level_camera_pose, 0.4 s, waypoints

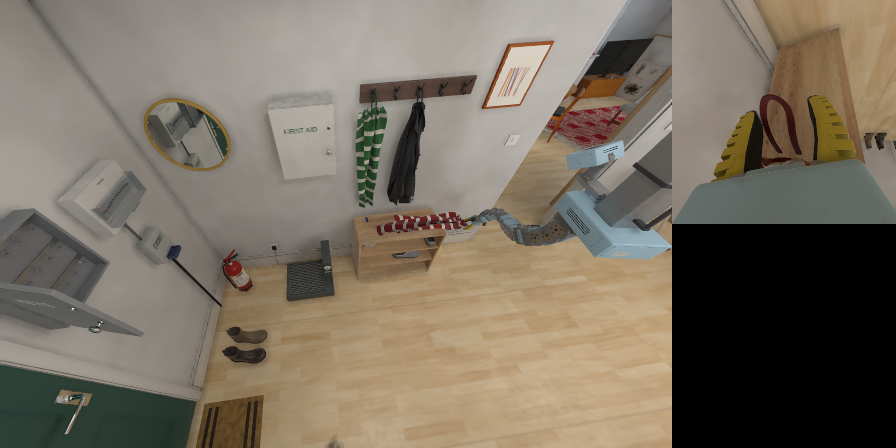R 1099 1582 1374, -50 83 24, -6 25 -97, 61. Base. Camera 2142, -3 74 67, 100 4 0
R775895593450583524494525403061 B500500500

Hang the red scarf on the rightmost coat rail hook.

R775896593450583524494525403044
